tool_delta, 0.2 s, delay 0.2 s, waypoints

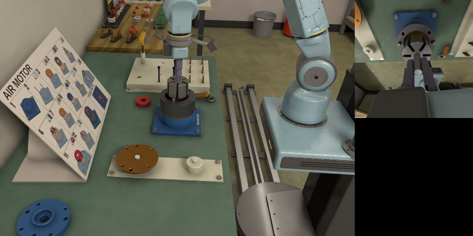R 12 414 809, 1 100 0, -13 0 99, 14. Base. Camera 574, 1 58 81, 100 -2 0

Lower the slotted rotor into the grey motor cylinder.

R501499508500499500486 B500500500
